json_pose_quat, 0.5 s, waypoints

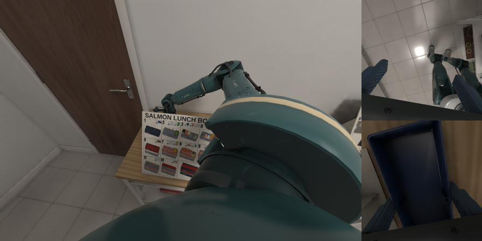R 437 -439 39, 1 1 -100, 50 -86 0, 83. L 273 331 357, 0 0 -100, 0 -100 0, 110. Base. Head -53 42. Camera 80 -67 579, 45 -59 -67, -80 -60 0
{"right": {"position": [0.437, -0.439, 0.039], "rotation": [0.002, -0.966, -0.260, -0.007], "gripper": 0.083}, "left": {"position": [0.273, 0.331, 0.357], "rotation": [0.000, 1.000, 0.000, 0.000], "gripper": 0.110}, "base": [0.000, 0.000, 0.000], "head": [-0.927, 0.733]}

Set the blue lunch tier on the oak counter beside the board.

{"right": {"position": [0.393, -0.501, 0.064], "rotation": [0.001, -0.997, -0.078, -0.007], "gripper": 0.074}}
